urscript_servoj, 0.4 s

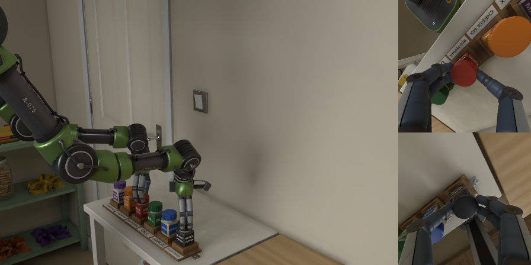R joints 2 23 63 28 -73 114, 617 -212 949, -9 -15 -98, -50 -85 17, 39, tips 0 -28 145, 12 28 146, -12 28 146. L joints -21 29 54 -29 -69 -111, 617 44 948, -12 -10 -99, 76 64 -16, 39, tips 0 28 144, 12 -28 146, -12 -28 146. Torso joints 832. Base. Camera -120 -1217 1596, 60 75 -27, 78 -62 -1
servoj([0.0356, 0.4005, 1.1027, 0.4804, -1.2709, 1.9834]) # right
rq_move(175) # right
set_thumb([0.000, -0.028, 0.145]) # right
set_index([0.012, 0.028, 0.146]) # right
set_middle([-0.012, 0.028, 0.146]) # right
servoj([-0.3738, 0.4976, 0.9456, -0.5044, -1.2124, -1.9446]) # left
rq_move(176) # left
set_thumb([0.000, 0.028, 0.144]) # left
set_index([0.012, -0.028, 0.146]) # left
set_middle([-0.012, -0.028, 0.146]) # left
set_torso([0.832])
set_base([0.000, 0.000, 0.0000])

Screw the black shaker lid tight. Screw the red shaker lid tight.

servoj([0.0342, 0.3919, 1.1162, 0.4687, -1.2498, 2.0300]) # right
rq_move(202) # right
set_thumb([0.000, -0.027, 0.145]) # right
set_index([0.012, 0.027, 0.146]) # right
set_middle([-0.012, 0.027, 0.146]) # right
servoj([-0.3725, 0.4892, 0.9588, -0.4931, -1.1872, -1.9950]) # left
rq_move(186) # left
set_thumb([0.000, 0.027, 0.144]) # left
set_index([0.012, -0.027, 0.146]) # left
set_middle([-0.012, -0.027, 0.146]) # left
set_base([0.000, 0.000, 0.0003])
